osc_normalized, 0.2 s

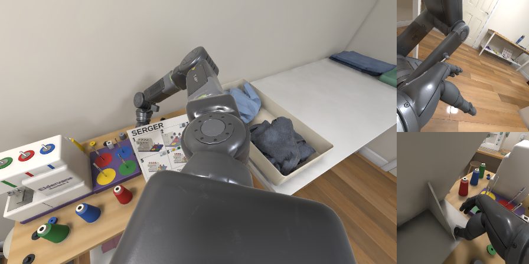R 299 -411 850, -45 24 -86, 46 89 0, 45, tips 15 17 124, 23 77 126, 6 77 126, -10 40 66, -21 39 59. L -82 334 552, -77 44 -47, 51 86 -3, 96, tips 15 12 123, 21 -106 124, 4 -106 125, -13 -107 122, -28 -104 102. Base. Head -77 49. Camera 12 -78 1433, 14 -64 -75, -98 -22 1

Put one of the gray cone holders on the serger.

[-0.004, 0.005, -0.067, 0.009, 0.000, 0.030, 0.05, 0.000, 0.000, 0.000, 0.000, 0.000, 0.000, 0.000, 0.000, 0.000, 0.000, 0.000, 0.000, 0.000, 0.000, 0.000, 0.000, 0.000, 0.000, 0.000, 0.000, 0.000, -1.00, 0.000, 0.000, 0.000, 0.000, 0.000, 0.000, 0.000, 0.000, 0.000, 0.000, 0.000, 0.000, 0.000, 0.000, 0.000, 0.000, 0.000, 0.000, 0.000, 0.000]
